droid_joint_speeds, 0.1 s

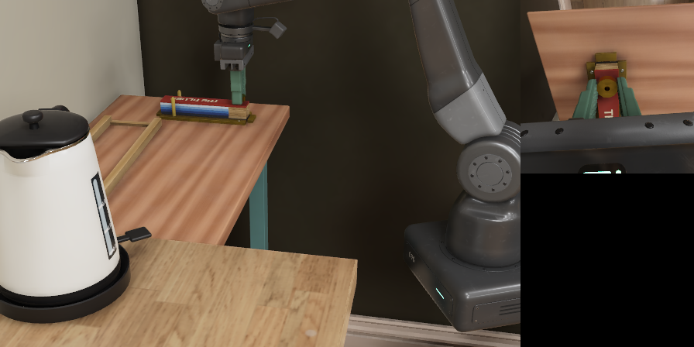R joints 38 34 70 0 76 166, 445 -378 54, 0 1 -100, 40 92 1, 25. Torso joints 308. Camera 743 1129 620, -20 -88 -44, -97 23 -2

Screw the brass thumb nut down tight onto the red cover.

[0.00, 0.00, 0.00, 0.00, 0.00, 0.10, 0.85, 0.000]
